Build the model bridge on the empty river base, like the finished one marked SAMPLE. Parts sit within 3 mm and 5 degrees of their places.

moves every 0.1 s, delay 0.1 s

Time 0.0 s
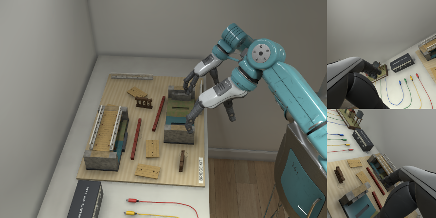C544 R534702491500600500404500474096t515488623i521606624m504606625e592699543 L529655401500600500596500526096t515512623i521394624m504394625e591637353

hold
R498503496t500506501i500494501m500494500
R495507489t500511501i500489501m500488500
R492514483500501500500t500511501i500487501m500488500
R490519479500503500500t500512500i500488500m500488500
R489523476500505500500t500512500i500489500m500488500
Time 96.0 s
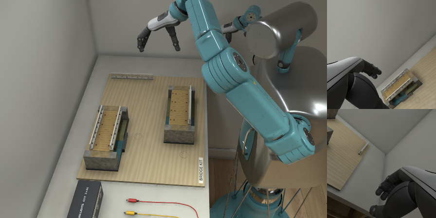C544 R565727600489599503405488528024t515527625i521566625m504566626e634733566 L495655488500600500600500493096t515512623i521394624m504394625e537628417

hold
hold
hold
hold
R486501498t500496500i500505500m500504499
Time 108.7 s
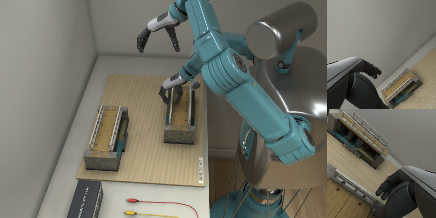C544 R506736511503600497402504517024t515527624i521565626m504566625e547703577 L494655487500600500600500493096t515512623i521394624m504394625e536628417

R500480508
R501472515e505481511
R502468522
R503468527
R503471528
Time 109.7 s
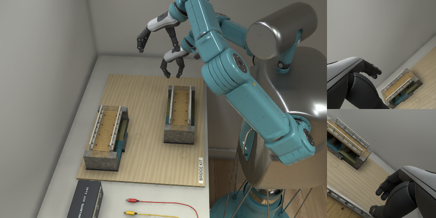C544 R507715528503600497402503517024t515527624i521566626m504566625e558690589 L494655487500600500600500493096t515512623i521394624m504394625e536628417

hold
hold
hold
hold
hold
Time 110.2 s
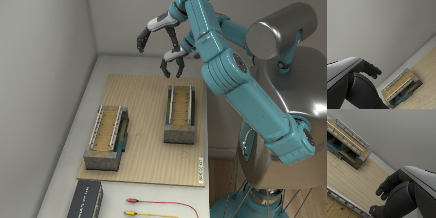C544 R507715528503600497402503517024t515527624i521566626m504566625e558690589 L494655487500600500600500493096t515512623i521394624m504394625e536628417

hold
hold
hold
hold
hold
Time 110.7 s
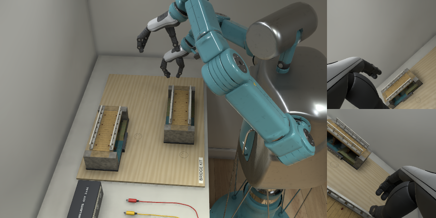C544 R507715528503600497402503517024t515527624i521566626m504566625e558690589 L494655487500600500600500493096t515512623i521394624m504394625e536628417

done
